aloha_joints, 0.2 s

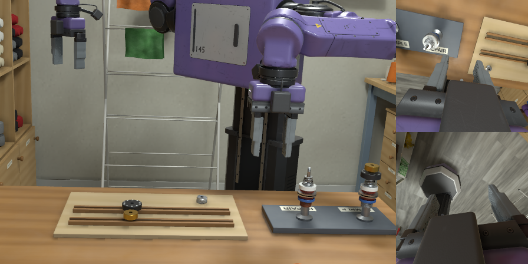R joints 169 -16 -25 131 41 -57 -25, 362 -340 219, 0 0 -100, 0 -100 0, 94. L joints 87 88 93 119 -55 -109 114, 415 387 148, 1 0 -100, 73 -68 1, 48. Torso joints 761. Base. Camera 1221 926 420, -72 -65 -25, -68 73 5
[1.524, 1.531, 1.620, 2.074, -0.961, -1.906, 1.982, 0.51, 2.957, -0.286, -0.429, 2.289, 0.718, -0.994, -0.439, 1.00, 0.761, 0.000, 0.000, 0.000]

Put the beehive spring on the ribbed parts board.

[1.548, 1.710, 1.615, 2.125, -0.928, -1.937, 1.869, 0.51, 2.957, -0.287, -0.428, 2.289, 0.718, -0.993, -0.438, 1.00, 0.761, 0.000, 0.000, 0.000]
